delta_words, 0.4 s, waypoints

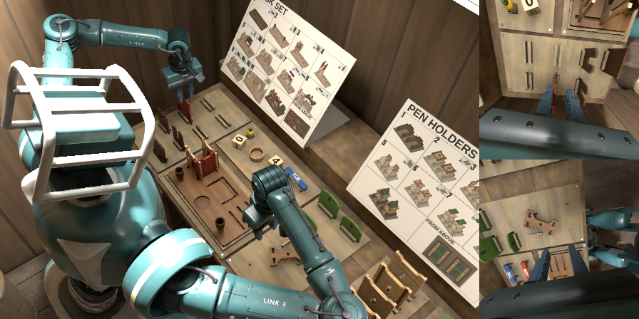R 57 1032 559, 0 100 0, -78 0 -63, 36. L -173 1055 1035, 0 100 0, -88 0 -48, 24. Base. Camera 1191, 0 80 60, 100 1 0

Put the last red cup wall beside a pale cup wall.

R right 0 L left 11 down 15 away 35 tipaway 1 ccw 7 B500500500
